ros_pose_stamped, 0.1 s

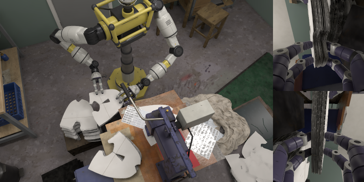R 246 -505 614, 92 -34 -18, 19 -2 98, 31, tips 30 -26 233, 29 30 234, -29 27 233, -29 -29 233. L 444 -373 612, 2 -98 -18, 3 18 -98, 31, tips 30 27 233, 29 -29 234, -29 -27 233, -29 30 234. Camera 1333 -771 2559, -40 27 -88, 56 83 0
right_pose: {position: {x: 0.2464, y: -0.5045, z: 0.6136}, orientation: {x: 0.619, y: 0.457, z: 0.353, w: 0.532}}
right_gripper: {position: 0.0306}
right_thumb: {thumb_x: 0.0300, thumb_y: -0.0261, thumb_z: 0.2335}
right_index: {index_x: 0.0295, index_y: 0.0301, index_z: 0.2336}
right_middle: {middle_x: -0.0295, middle_y: 0.0273, middle_z: 0.2327}
right_ring: {ring_x: -0.0295, ring_y: -0.0292, ring_z: 0.2327}
left_pose: {position: {x: 0.4439, y: -0.3726, z: 0.6121}, orientation: {x: 0.003, y: 0.767, z: -0.641, w: 0.019}}
left_gripper: {position: 0.0311}
left_thumb: {thumb_x: 0.0297, thumb_y: 0.0274, thumb_z: 0.2325}
left_index: {index_x: 0.0295, index_y: -0.0293, index_z: 0.2338}
left_middle: {middle_x: -0.0295, middle_y: -0.0266, middle_z: 0.2329}
left_ring: {ring_x: -0.0295, ring_y: 0.0296, ring_z: 0.2337}

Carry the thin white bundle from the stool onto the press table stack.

right_pose: {position: {x: 0.2465, y: -0.5118, z: 0.6229}, orientation: {x: 0.613, y: 0.458, z: 0.352, w: 0.539}}
right_gripper: {position: 0.0159}
right_thumb: {thumb_x: 0.0295, thumb_y: -0.0099, thumb_z: 0.2275}
right_index: {index_x: 0.0295, index_y: 0.0060, index_z: 0.2245}
right_middle: {middle_x: -0.0295, middle_y: 0.0072, middle_z: 0.2249}
right_ring: {ring_x: -0.0295, ring_y: -0.0074, ring_z: 0.2249}
left_pose: {position: {x: 0.4433, y: -0.3778, z: 0.6212}, orientation: {x: 0.014, y: 0.766, z: -0.642, w: 0.026}}
left_gripper: {position: 0.0164}
left_thumb: {thumb_x: 0.0295, thumb_y: 0.0163, thumb_z: 0.2285}
left_index: {index_x: 0.0295, index_y: -0.0023, index_z: 0.2227}
left_middle: {middle_x: -0.0295, middle_y: -0.0068, middle_z: 0.2250}
left_ring: {ring_x: -0.0295, ring_y: 0.0026, ring_z: 0.2237}
